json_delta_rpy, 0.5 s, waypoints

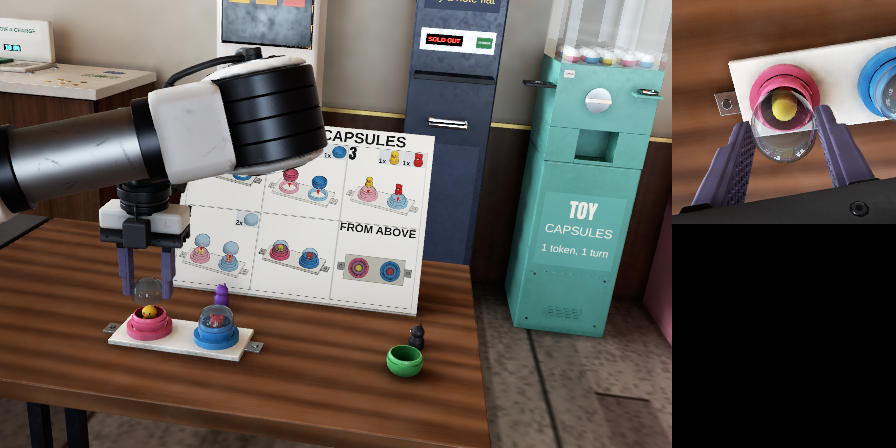R 641 18 76, 0 0 -100, 37 -93 0, 45. Base. Camera -12 -558 497, 86 38 -35, 43 -90 6

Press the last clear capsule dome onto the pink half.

{"arm": {"position": {"x": -0.1, "y": -1.0, "z": -13.6}, "grip": 0.35}, "base": {"forward": 0.1, "left": -0.3, "turn_left": 0.0}}
